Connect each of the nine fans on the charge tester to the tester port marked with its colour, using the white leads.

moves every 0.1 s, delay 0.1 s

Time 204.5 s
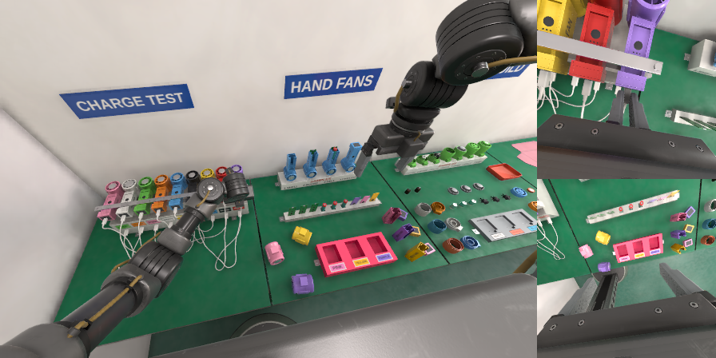C550 R571592337500600500598500520110e619498304 L470669367492591540598500521010e432623284

hold
hold
hold
hold
L501499498
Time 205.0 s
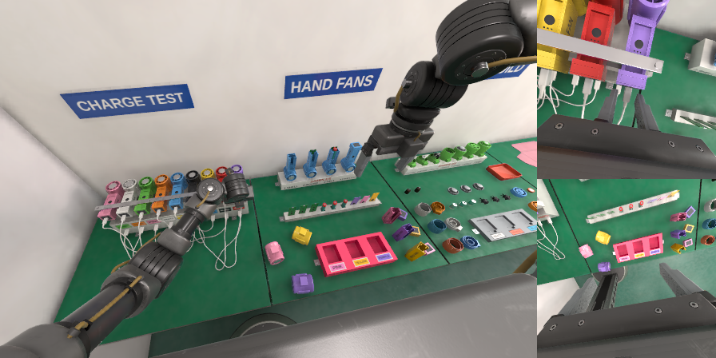C549 R571591337500600500598500520110e619498304 L470669366492591540598500521030e432623284

L502497494
L503494486
L505492476
L507493465
L508496454
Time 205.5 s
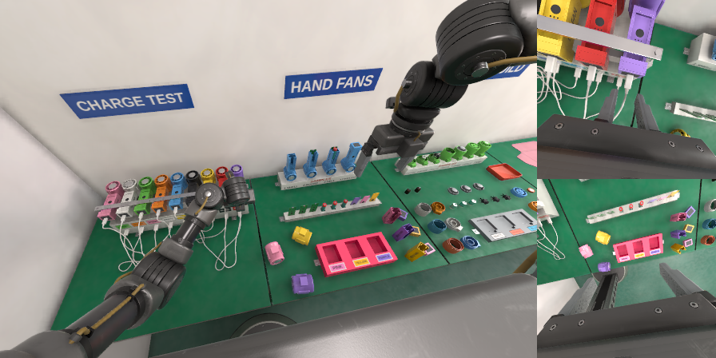C550 R571592337500600500598500520110e619498304 L472667359492591540598499521030e434627279

L510502447e514525458
L511507443
L511512445
L510517446
L509518452
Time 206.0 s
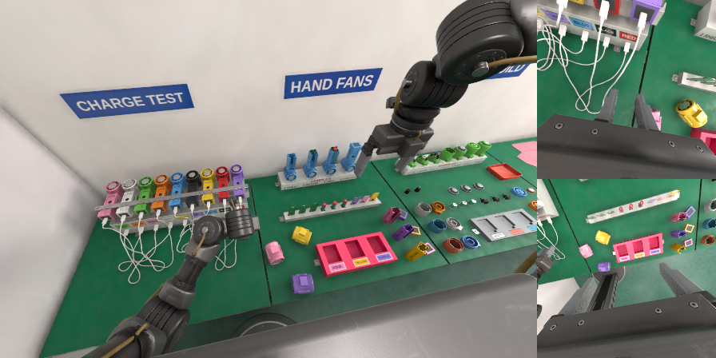C549 R571591337500600500598500520110e619498304 L477670329492591541598499521030e437640254

L507517461
L505513472
L503510481
L502506490
hold
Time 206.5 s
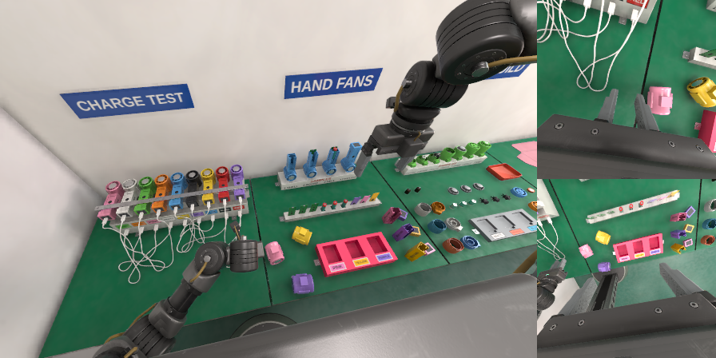C549 R571591337500600500598500520110e619498304 L480676316492591541598500521030e432642248

hold
hold
hold
hold
hold
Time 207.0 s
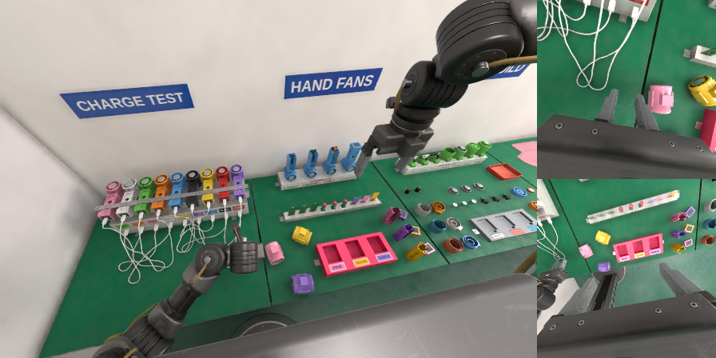C549 R571591337500600500598500520110e619498304 L480677315492591540598500521030e431642247

hold
hold
hold
hold
hold
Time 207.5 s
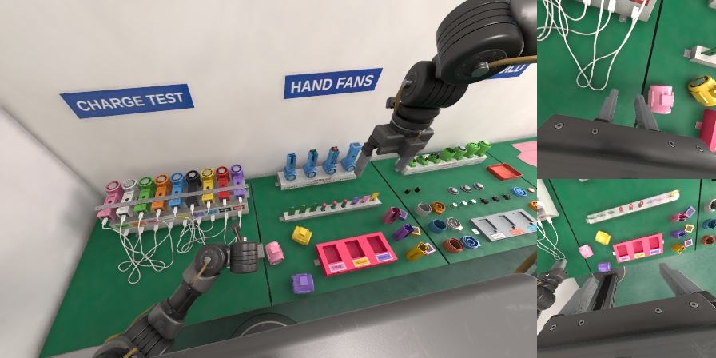C549 R571591337500600500598500520110e619498304 L480677315492591540598500521030e431642247

done
